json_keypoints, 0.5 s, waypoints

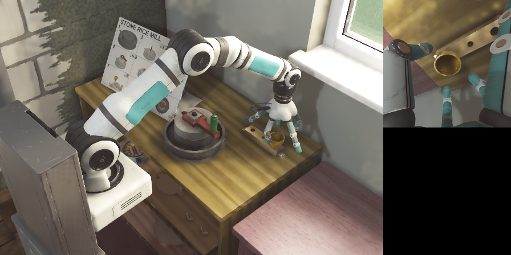R 704 -147 91, 0 0 -100, 100 3 0, 87, tips 0 -52 147, 111 -36 131, 30 42 147, -30 42 147, -112 -36 130. Base. Camera -381 -832 1199, 53 54 -66, 72 -70 0
{"arm": {"points": [704.2, -146.4, 211.5, 650.4, -148.0, 91.5, 757.7, -145.0, 91.4], "thumb": [0.0, -51.5, 146.7], "index": [110.6, -35.6, 131.3], "middle": [30.2, 41.8, 146.8], "ring": [-30.2, 42.2, 146.9], "little": [-111.7, -36.5, 130.2]}, "base": [0.0, 0.0, 0.000]}

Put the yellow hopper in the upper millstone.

{"arm": {"points": [704.0, -145.2, 207.0, 654.4, -146.7, 87.1, 753.4, -143.9, 87.0], "thumb": [0.0, -46.0, 146.7], "index": [112.6, -36.6, 129.3], "middle": [27.2, 37.3, 146.8], "ring": [-27.2, 37.7, 146.9], "little": [-112.8, -36.4, 129.2]}}
